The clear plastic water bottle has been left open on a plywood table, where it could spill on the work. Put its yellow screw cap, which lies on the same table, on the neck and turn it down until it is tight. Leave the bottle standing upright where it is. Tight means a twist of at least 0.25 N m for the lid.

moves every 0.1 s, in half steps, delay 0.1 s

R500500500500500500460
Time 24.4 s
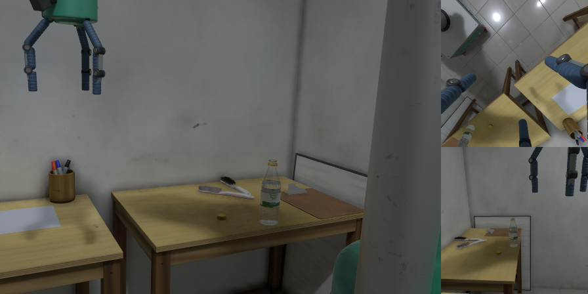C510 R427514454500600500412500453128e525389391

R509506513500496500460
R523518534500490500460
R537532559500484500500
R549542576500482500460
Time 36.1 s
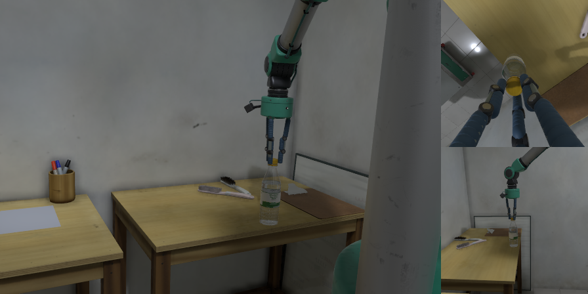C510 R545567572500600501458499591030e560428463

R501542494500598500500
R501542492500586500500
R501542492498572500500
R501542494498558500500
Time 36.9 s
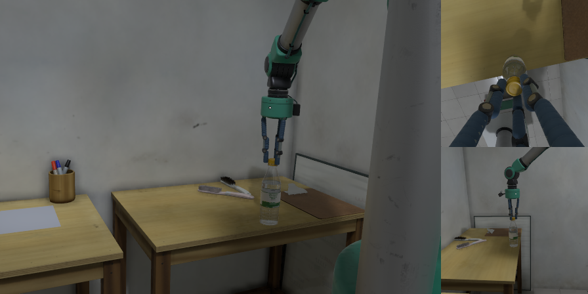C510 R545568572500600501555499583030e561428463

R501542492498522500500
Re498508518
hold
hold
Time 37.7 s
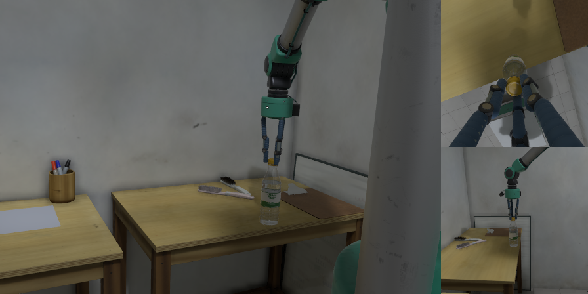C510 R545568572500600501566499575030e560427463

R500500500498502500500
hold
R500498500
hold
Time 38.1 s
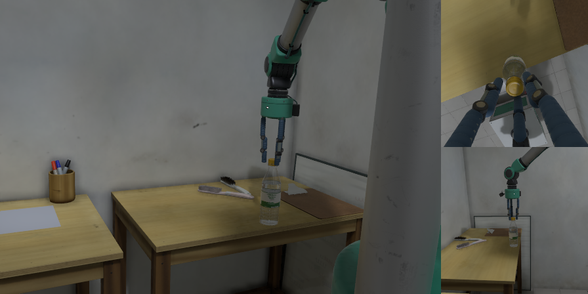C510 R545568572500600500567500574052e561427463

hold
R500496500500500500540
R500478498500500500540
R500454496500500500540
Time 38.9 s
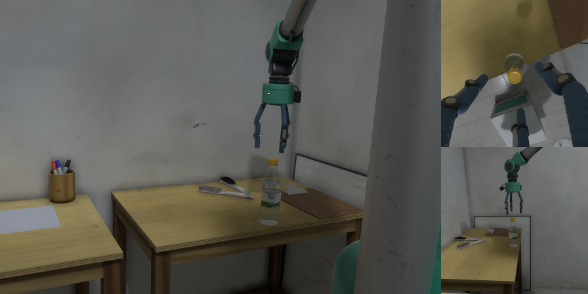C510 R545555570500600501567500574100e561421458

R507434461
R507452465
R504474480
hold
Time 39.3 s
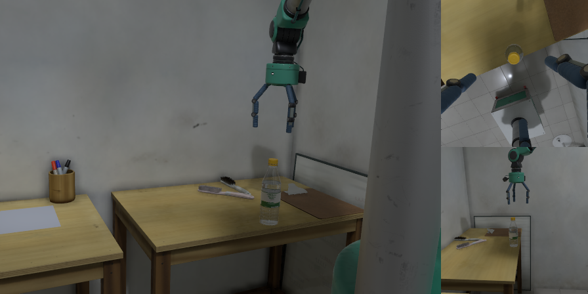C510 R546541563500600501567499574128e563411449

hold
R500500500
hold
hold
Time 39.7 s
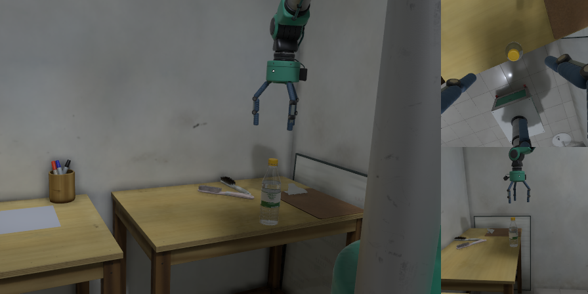C510 R546540562500600500567500574128e563410448

hold
hold
hold
hold
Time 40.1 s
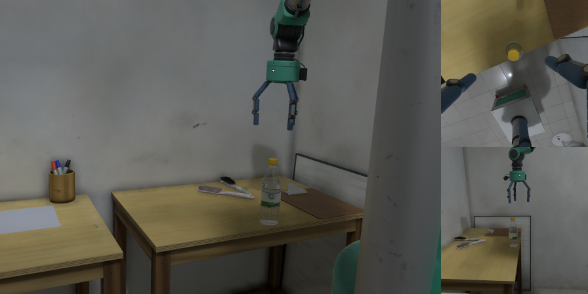C510 R546540562500600500567500574128e563410448

hold
hold
hold
hold
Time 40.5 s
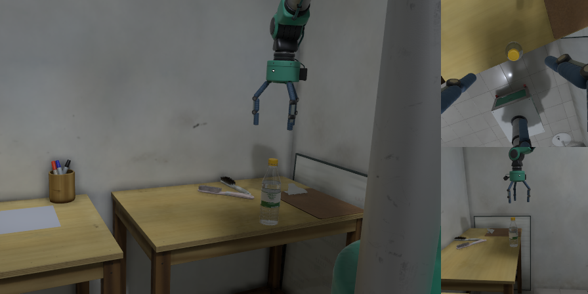C510 R546540562500600500567500574128e563410448

done
